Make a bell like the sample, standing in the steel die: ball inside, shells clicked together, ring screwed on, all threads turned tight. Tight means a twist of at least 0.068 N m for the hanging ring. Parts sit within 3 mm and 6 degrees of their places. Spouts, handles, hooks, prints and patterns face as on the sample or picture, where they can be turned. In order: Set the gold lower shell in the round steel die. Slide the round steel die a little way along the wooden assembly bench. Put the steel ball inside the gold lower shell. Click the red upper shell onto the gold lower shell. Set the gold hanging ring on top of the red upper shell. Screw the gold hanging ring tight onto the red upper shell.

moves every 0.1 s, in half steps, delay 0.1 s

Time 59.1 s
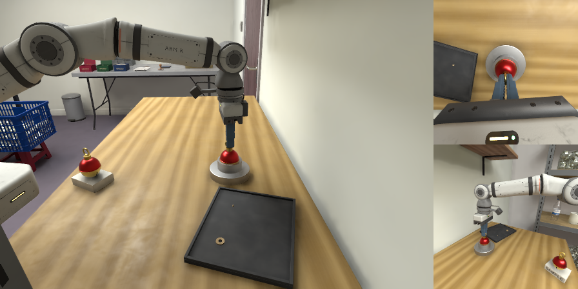C526 R506577407501600500501500600004e414510387

R494512501502620504500
R494512501500618503500
R496512502500618503500
R496512502502618504500
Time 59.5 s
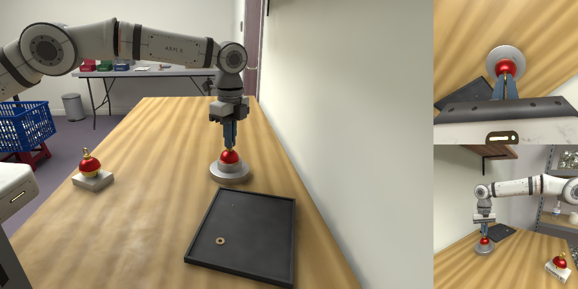C526 R505577407501600499575500566004e414510387

R496512502502620501500
R497512503502620501500
R497512503502620501500
R499512504502618501500
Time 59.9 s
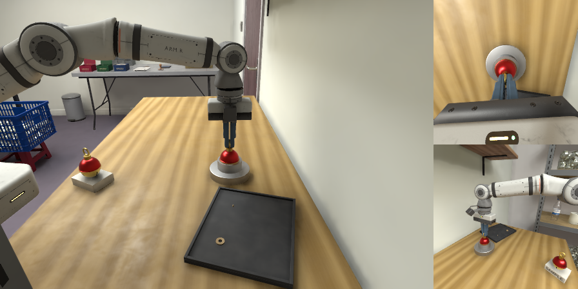C526 R505577406500600499599500488004e414510387

R500512503502618501500
R500512503502620501500
R500510503502612501500
R500504503500572500500
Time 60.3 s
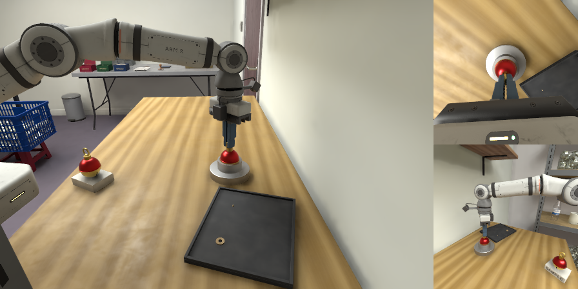C526 R505577407500600499558499419004e415510387

R502498501500522500532
R502496501501456498500
R500496500503406500500
R498496499500380500500
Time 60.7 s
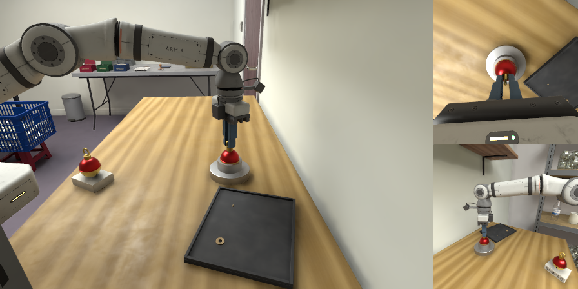C526 R505576407500600500559500419016e414510387

R500500500500374500500
R500500500500372500500
R500500500501372498500
R500500500501372498500
